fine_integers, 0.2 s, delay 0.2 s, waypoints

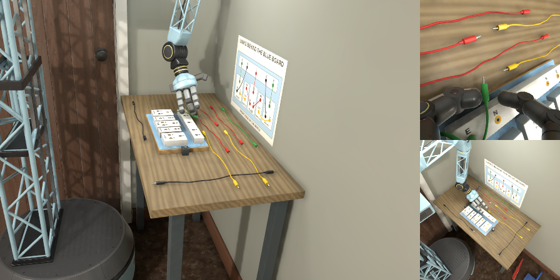R 563 -1 48, 25 -53 -81, -31 -84 45, 21, tips 0 -23 157, 30 124 157, 0 21 160, -30 125 156. Camera 265 -1342 616, 24 86 -44, 97 -23 8
56269,-60,4829,25599,-3274,4463,2089,0,-2324,15749,3034,12437,15695,0,2095,15998,-3034,12526,15643

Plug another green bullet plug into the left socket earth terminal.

56235,48,4714,25604,-3272,4467,1399,0,-1824,15749,3034,12411,15756,0,1595,15998,-3034,12555,15581
